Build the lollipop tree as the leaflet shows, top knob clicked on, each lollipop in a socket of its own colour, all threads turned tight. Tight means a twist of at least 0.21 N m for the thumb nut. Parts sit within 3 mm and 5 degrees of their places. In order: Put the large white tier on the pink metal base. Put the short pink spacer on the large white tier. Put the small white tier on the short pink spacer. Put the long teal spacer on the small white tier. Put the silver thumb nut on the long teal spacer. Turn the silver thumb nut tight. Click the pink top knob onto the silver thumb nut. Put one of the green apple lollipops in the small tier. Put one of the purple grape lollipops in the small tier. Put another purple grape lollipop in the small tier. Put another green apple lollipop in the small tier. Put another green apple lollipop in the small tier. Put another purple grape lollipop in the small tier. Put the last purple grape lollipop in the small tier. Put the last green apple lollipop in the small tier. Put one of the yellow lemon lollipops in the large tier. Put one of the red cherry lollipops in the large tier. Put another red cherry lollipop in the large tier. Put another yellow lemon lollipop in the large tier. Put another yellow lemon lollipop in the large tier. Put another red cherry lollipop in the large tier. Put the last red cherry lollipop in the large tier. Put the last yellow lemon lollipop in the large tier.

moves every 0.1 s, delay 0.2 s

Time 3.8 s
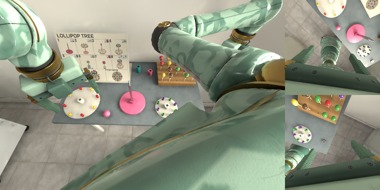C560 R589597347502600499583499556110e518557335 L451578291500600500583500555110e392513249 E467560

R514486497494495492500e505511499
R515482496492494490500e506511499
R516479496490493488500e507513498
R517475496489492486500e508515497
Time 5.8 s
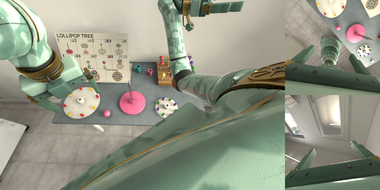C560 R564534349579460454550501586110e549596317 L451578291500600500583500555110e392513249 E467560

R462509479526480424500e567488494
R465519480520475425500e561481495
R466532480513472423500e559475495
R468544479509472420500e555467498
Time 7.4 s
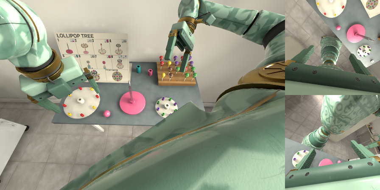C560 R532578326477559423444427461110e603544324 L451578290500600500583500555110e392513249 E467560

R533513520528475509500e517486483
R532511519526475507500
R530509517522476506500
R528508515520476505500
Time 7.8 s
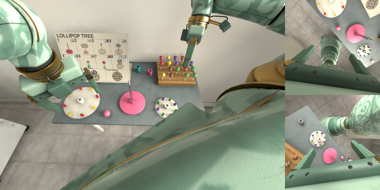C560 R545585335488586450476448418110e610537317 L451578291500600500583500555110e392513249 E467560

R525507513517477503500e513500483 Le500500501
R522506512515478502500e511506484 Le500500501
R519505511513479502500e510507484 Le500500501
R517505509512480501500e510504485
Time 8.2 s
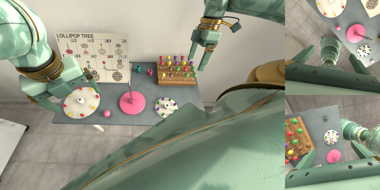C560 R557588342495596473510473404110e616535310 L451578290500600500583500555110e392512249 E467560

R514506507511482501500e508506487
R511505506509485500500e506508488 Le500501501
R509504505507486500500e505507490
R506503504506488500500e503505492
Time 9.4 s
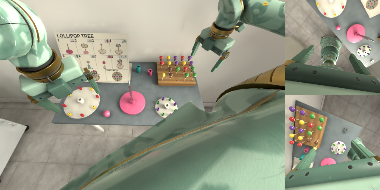C560 R566593348500600500555500417110e621541300 L451578291500600500583500555110e392514249 E467560

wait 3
L494507503502503501460
L488515507504507502460
R499499499 L478527512507513504464
L471536517510517505500
L468541519511519505500
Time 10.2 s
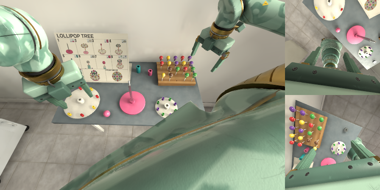C560 R566593348500600500555500417110e621541300 L446585294498600506589499546061e389520248 E467560

L467542520512520504500
L468541520513520504500
R500500500 L468542520514520503500
L468541520514520502500
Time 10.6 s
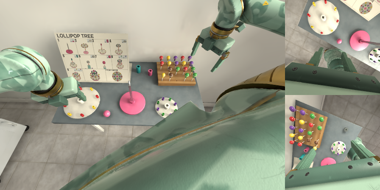C560 R566593348500600500555500417110e621541300 L433602302496597523598499519056e382538241 E467560

L469541520513520501500
L470541520513520499500
L470540520514520498500
L470540519514520497500
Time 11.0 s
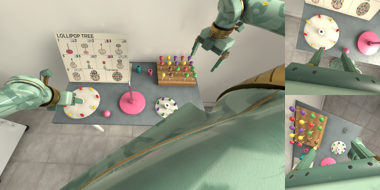C560 R566593348500600500555500417110e621541300 L420620311505591540600499490056e379555229 E467560

L471540519513520497500
L474537517512518496500
L475533517512517496500
L479526514510513496500e515529502
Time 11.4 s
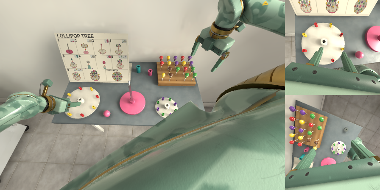C560 R566593348500600500555500417110e621541300 L408637319523583551593498462056e381565225 E467560

L484520510508510497500
L490513506505506498500
hold
hold
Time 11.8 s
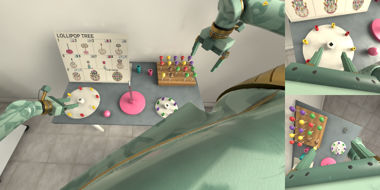C560 R566593348500600500555500417110e621541300 L401646323535576556585499448056e386575227 E467560

hold
hold
hold
L502502502
L503506505
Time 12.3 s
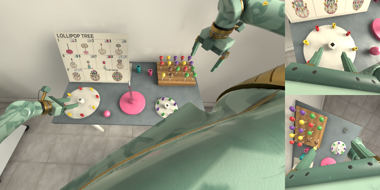C560 R566593348500600500555500417110e621541300 L401646324535575556585500448056e387575227 E467560

L505511509
L508514512
L509515514
L508515514
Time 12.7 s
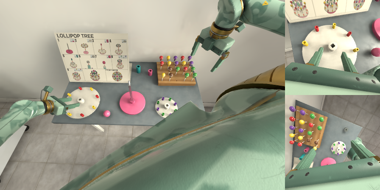C560 R566593348500600500555500417110e621541300 L402649326535575556585500448056e391578231 E467560

L506512511
L504508507501500500500
L502504503
hold
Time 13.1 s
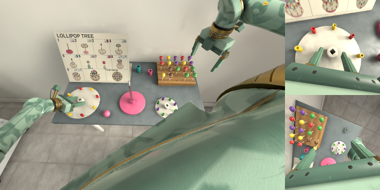C560 R566593348500600500555500417110e621541300 L405655332535575556585499448056e397582237 E467560

hold
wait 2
L499499500
hold
hold
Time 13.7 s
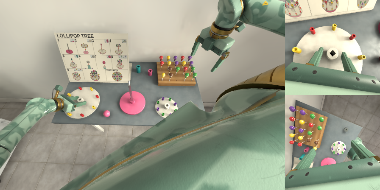C560 R566593348500600500555500417110e621541300 L406656332535575557585500448056e398582237 E467560

hold
L500499500500500500460
L500499500500500500460
L500499499500500500465
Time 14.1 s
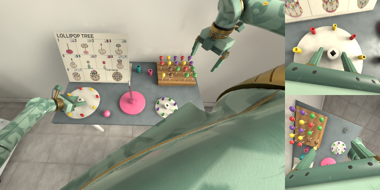C560 R566593348500600500555500417110e621541300 L405656332535575557585500448035e397582238 E467560

hold
hold
hold
L500496500
L500489500
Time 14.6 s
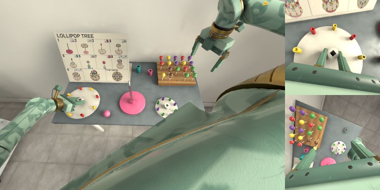C560 R566593348500600500555500417110e621541300 L405656332535575556585500448031e397582237 E467560

L503475500
L508461499500501500500
L514450498500502500500e475472490
L520446498500503500500e477469493
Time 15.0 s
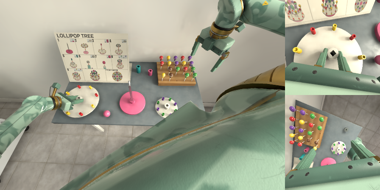C560 R566593348500600500555500417110e621541300 L407646332534575556585500448031e392577234 E467560

L524445499500504499500e481469496
L525445499500504499500e486471499
L524443499500504499500e488470500
L524443499500504500500
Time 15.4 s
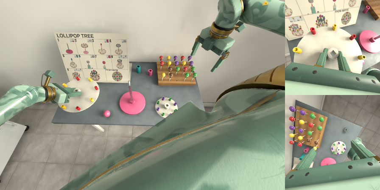C560 R566593348500600500555500417110e621541300 L416624331537575555583500444031e383564232 E467560

L527447499500504500500
L532448499500504500500
L540457499500506499500
L549469498500507499500
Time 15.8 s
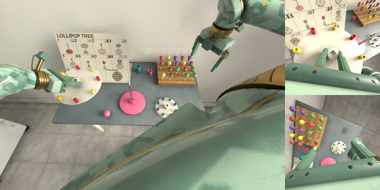C560 R566593348500600500555500417110e621541300 L427602331540575553580500440031e381552234 E467560

L556481498500508500500
L560491498501508500500
L561498498501508500500e519498528
L559502498500508500500e522499529
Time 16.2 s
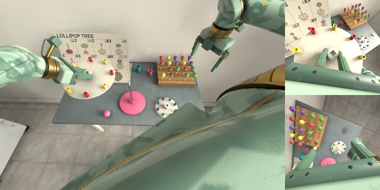C560 R566593348500600500555500417110e621541300 L450593330545575548573500432031e385548244 E467560

L558503497500508500500
L559505497500508499500
L551505498500506499500
L537504498500504500500
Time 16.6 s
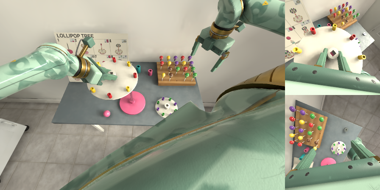C560 R566593348500600500555500417110e621541300 L475595329550575543565500424031e395549256 E467560

L521501498501503500500
hold
hold
hold
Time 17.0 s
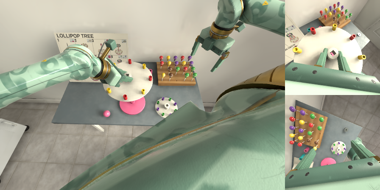C560 R566593348500600500555500417110e621541300 L485596329552575541561500421031e401550261 E467560

hold
L500501500
L500503500
L500505500
L500508499
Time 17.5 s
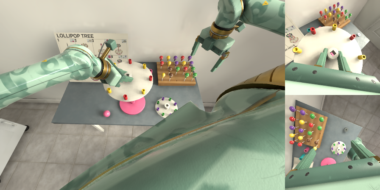C560 R566593348500600500555500417110e621541300 L485597329553575541561500421031e401551260 E467560

L500511499
L500512499
L500512499
L500512499
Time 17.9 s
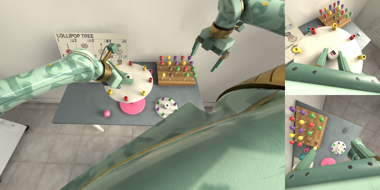C560 R566593348500600500555500417110e621541300 L485601329552575541561500421031e402554260 E467560

L500512499
L500511500
L500509500
L500505499
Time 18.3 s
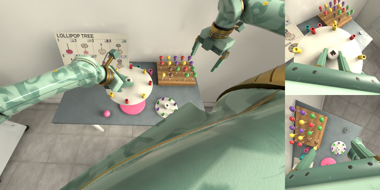C560 R566593348500600500555500417110e621541300 L485606329553575541561500421031e403557260 E467560

hold
L500500499
hold
hold
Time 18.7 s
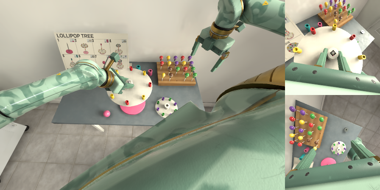C560 R566593348500600500555500417110e621541300 L485609329552575541561500421031e403558259 E467560

L500499499500501500507
L500499498500503500500
L500499498500504500500
L500499498499504500500
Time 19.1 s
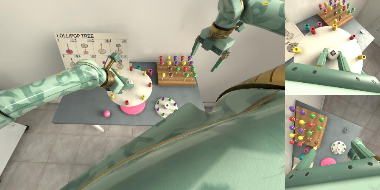C560 R566593348500600500555500417110e621541300 L485609329553575540560500420032e403558259 E467560

L500499498499504500500
L500499498500504500500
R500499499 L500498498500503500500
L501499498500504500500
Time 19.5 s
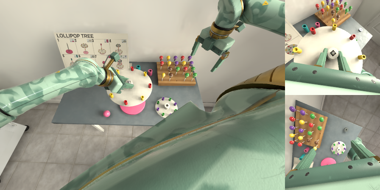C560 R566593348500600500555500417110e621541300 L485609329555575537555500417032e403558259 E467560

L501498498500504500500
L501499498500504500500
L501499498500504499500
L501499498500504499500
